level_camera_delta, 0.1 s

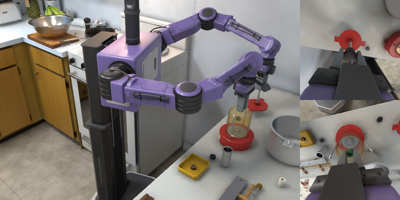R 391 660 1050, -1 100 0, 65 0 76, 22. L 554 679 1283, 0 100 0, -65 0 -76, 40. Base. Camera 1662, 0 51 86, 100 0 0

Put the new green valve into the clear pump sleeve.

R500542499500500499478 L500499500500500500490 B500500500
